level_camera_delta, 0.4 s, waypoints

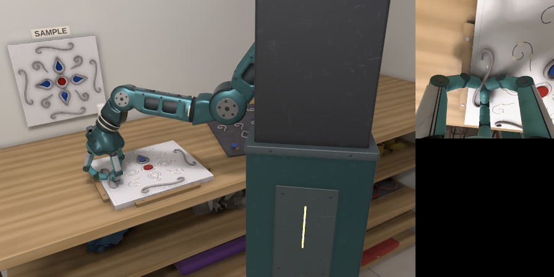R -291 524 917, 0 100 0, 99 0 15, 9, tips 0 -16 136, 9 5 136, -9 5 136. Base. Camera 538, -2 41 91, 100 4 0

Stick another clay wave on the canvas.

R500501500500499501518t500491501i507504500m492505500 B500500500
